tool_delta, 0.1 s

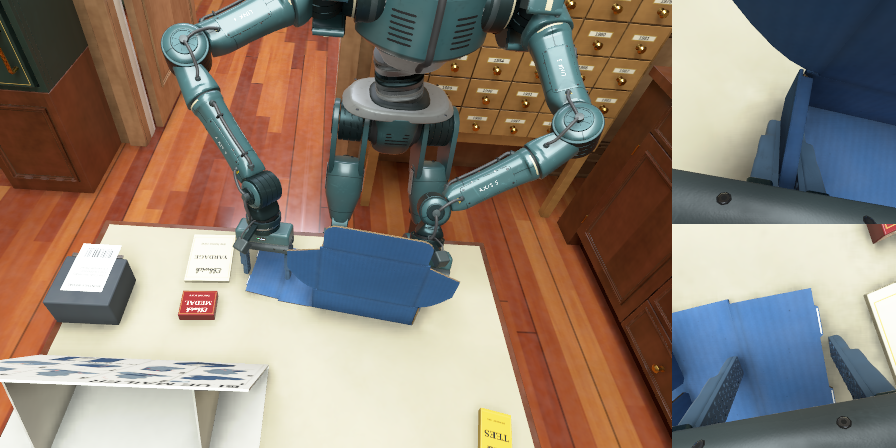R -86 792 575, 4 98 -19, -99 7 16, 81. L 228 787 502, -9 84 -54, -99 0 16, 9. Base. Camera 809, 6 74 67, 100 -8 0

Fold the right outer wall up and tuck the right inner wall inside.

R500488500505500501499 L497501505500503499491 B500500500
